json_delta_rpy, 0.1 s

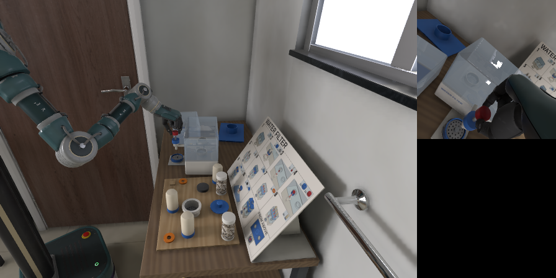R 574 -223 155, 11 -4 -99, 85 -51 11, 10, tips 15 29 124, 15 63 125, 7 45 62, -10 43 56, -22 42 51. Base. Camera 138 -1043 628, 53 70 -49, 80 -60 0

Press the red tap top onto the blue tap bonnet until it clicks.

{"arm": {"position": {"x": -0.2, "y": 0.3, "z": -2.2}, "grip": 0.00}}
